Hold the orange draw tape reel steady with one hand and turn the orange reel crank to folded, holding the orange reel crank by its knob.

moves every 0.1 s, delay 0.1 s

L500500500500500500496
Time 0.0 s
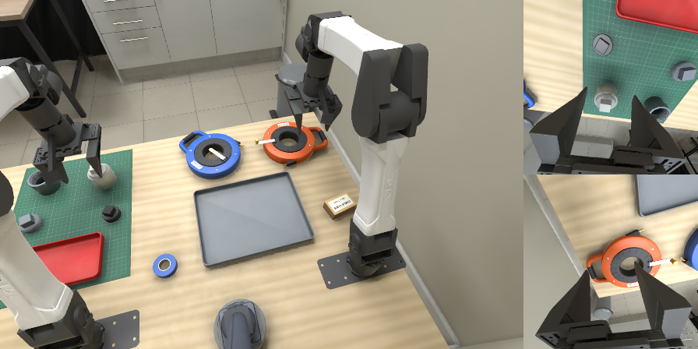C553 R529633389500600498403499474075 L387635351501600499404501473075

R497501502501497500500 L505498502502503502500
R493502505501493501494 L512494505506509505490
R488504508502487502500 L525492509510516508500
R482506511502481503494 L540491513514524511491
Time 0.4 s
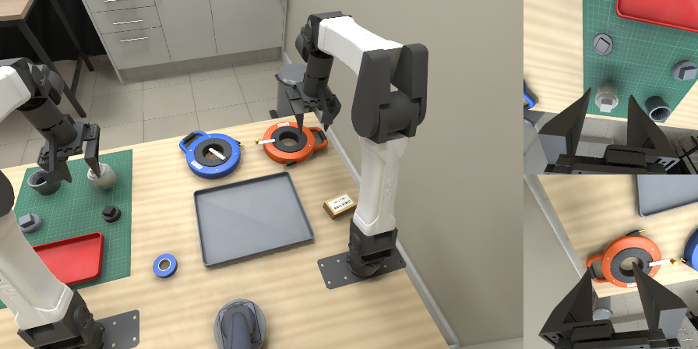C553 R529633389500600498404499473069 L388635351500600500403500476063

R476508514503475504500 L554487518518531514500
R472509516503471505495 L562486523521536516490
R471509516503468505500 L566487526523538517500
R472509517504466505495 L568489527524539518490
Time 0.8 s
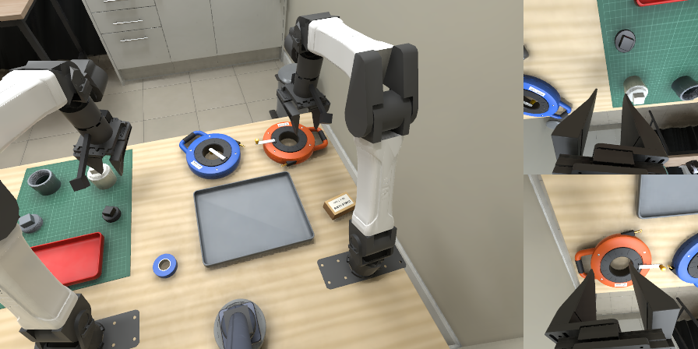C553 R523634391498600499411498454058 L406633354492599514401491505044

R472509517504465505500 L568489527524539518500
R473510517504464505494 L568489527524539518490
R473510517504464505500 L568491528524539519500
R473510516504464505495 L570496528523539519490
